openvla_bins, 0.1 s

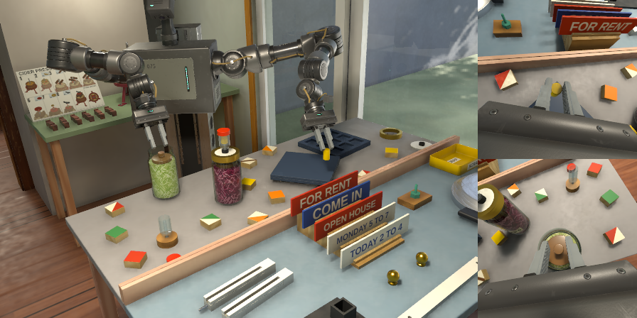R -260 -50 1469, 34 92 -19, -89 24 -40, 29. L 290 -42 1491, 22 92 -33, -96 16 -21, 20. Base. Camera 737, -6 -91 -41

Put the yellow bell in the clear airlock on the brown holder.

121 120 128 126 131 128 161 121 128 118 128 128 128 0 128 128 128
